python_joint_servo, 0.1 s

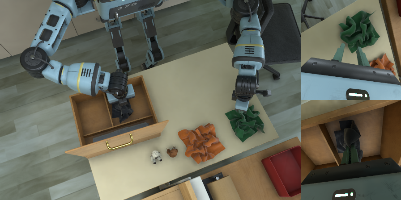R joints 114 45 -96 108 85 -83 -114, 484 -209 870, 0 0 -100, 4 100 0, 3. L joints 121 23 -108 53 88 -78 83, 693 276 902, 15 21 -97, 78 -62 -1, 38. Torso joints 403. Base. Camera 902 -242 2017, -31 13 -94, 35 94 1
right.servo_j([1.993, 0.786, -1.683, 1.883, 1.489, -1.446, -1.993])
right.gripper.move(0.003)
left.servo_j([2.118, 0.395, -1.877, 0.930, 1.532, -1.369, 1.449])
left.gripper.move(0.038)
torso.move(0.403)
base.move(0.000, 0.000, 0.000)

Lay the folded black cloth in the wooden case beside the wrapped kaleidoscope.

right.servo_j([1.954, 0.726, -1.693, 1.857, 1.450, -1.418, -1.953])
right.gripper.move(0.000)
